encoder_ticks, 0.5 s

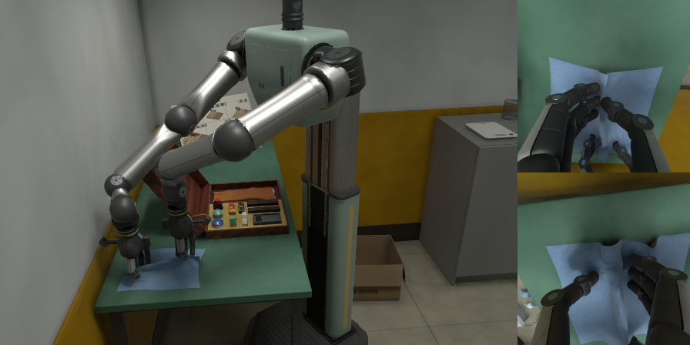R joints 55 -6 -40 15 -55 -56 -159, 613 -73 17, -5 -5 -100, -53 -84 7, 43, tips 0 -16 142, 23 44 146, 0 44 146, -23 44 146. L joints 73 3 -111 73 -65 -10 40, 475 -19 53, -1 0 -100, 53 85 0, 0, tips 0 4 144, 23 -14 147, 0 -10 149, -23 -14 147. Torso joints 889. Base. Camera 881 1069 858, -49 -76 -42, -83 55 -4
2676,1978,1591,2222,1418,1409,233,43,0,-16,142,23,44,146,0,44,146,-23,44,146,2875,2078,785,2882,1313,1931,2501,0,0,4,144,23,-14,147,0,-10,149,-23,-14,147,889,0,0,2048

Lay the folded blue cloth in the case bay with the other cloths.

2676,1975,1591,2219,1426,1411,229,68,0,-43,145,23,44,146,0,44,146,-23,44,146,2875,2078,785,2880,1313,1933,2499,0,0,-14,133,23,-15,147,0,9,141,-23,-15,147,889,0,0,2048
